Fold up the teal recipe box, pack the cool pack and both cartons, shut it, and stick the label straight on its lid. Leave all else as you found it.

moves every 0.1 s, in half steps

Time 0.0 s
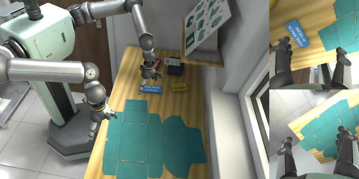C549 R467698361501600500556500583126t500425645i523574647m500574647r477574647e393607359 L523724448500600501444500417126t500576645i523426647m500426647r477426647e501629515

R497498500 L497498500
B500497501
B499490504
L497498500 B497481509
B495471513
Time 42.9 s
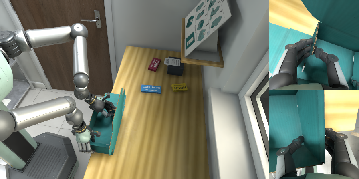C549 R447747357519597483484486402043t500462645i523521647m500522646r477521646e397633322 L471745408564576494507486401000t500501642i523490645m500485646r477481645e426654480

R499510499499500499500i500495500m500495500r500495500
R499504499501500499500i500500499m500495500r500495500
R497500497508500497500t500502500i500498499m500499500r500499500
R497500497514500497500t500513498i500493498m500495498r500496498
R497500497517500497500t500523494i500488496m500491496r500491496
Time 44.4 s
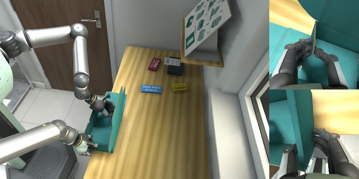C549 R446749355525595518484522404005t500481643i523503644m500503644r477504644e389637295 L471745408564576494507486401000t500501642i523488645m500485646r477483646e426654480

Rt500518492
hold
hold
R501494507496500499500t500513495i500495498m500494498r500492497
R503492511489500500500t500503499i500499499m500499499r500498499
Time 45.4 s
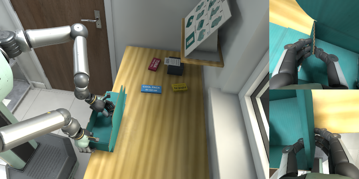C549 R447747358523597502483506402012t500479643i523508646m500508646r477509646e394634307 L471745408565576494508486401000t500501642i523486646m500485646r477484646e426654480

R501494507497500500500t500491501i500508499m500509499r500509499
Rt500488501i500517499m500517499r500517499
Rt500491501i500519499m500518500r500518500
Ri500516499m500516500r500516500
Rt500498501i500509500m500507501r500506501
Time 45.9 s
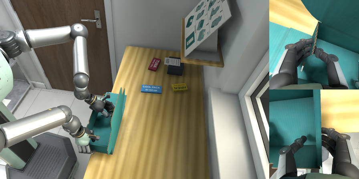C549 R447747359523597501483505402042t500468645i523528645m500528646r477528646e394634309 L471746408564576494507486401000t500501642i523490645m500485646r477481646e426654480

Rt500501500i500500501m500499501r500499501 Li500511496r500508498
Ri500496501m500496501r500496501
R497498497t500503500i500495501m500496500r500496500
R496496496t500503500
Rt500503500
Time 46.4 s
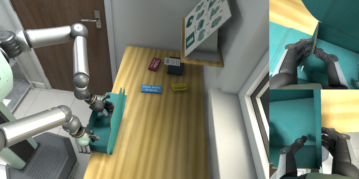C549 R447747359523597501483505402039t500470645i523527646m500527646r477527647e394633309 L471746408564577494507486401000t500501642i523490645m500485646r477481646e426654480

hold
hold
R496470496499504501500t500499500i500502500m500501500r500502500
R496440493496508501500t500495500i500506500m500505500r500505500
R499412490496514501500t500492500i500509500m500508500r500508500e486442506
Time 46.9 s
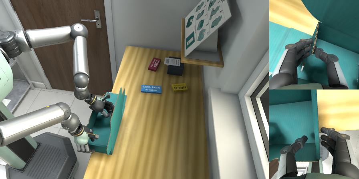C549 R447740358522597499480504402040t500471645i523528647m500528646r477528647e393629308 L471746408564577494507486401000t500501642i523490645m500485646r477481646e426654480

R500406489497526506500t500489500i500511500m500511500r500510500
R507434490503552508500t500490500i500510500m500510500r500510500
R514476494509578508500 L499500499
R517498497511590508500
R518500496510592507500
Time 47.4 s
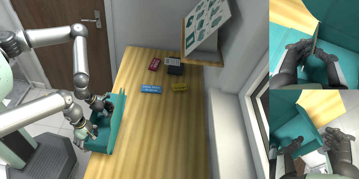C549 R449727356513599494432505427063t500459645i523540647m500540646r477540647e393625311 L471746408564577494507486401000t500501642i523490645m500485646r477481646e426654480

R517500497510592507500
R514500497511590508500t500499500
R516500496511588508500e509518520
R516498496510580507500e507510521
R511498497507560504500
